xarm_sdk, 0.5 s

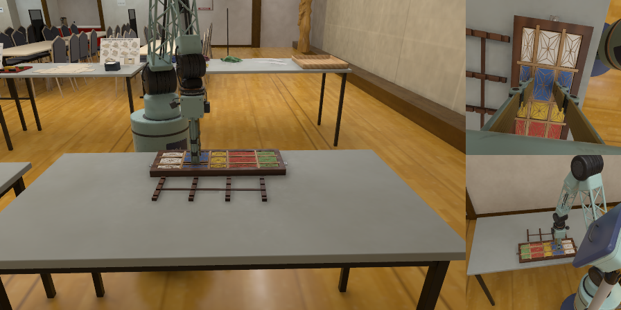R 473 -150 52, 1 0 -100, -72 69 -1, 55. Base. Camera 1429 -899 585, -65 64 -41, 71 71 0
arm.set_servo_cartesian([472.8, -149.9, 51.9, -179.6, 0.1, -134.0])
arm.set_gripper_position(265)
base.move(0.0, 0.0, 0.0)

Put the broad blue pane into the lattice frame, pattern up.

arm.set_servo_cartesian([472.7, -150.1, 50.6, -179.8, -0.1, -134.0])
arm.set_gripper_position(337)
base.move(0.0, 0.1, 0.0)
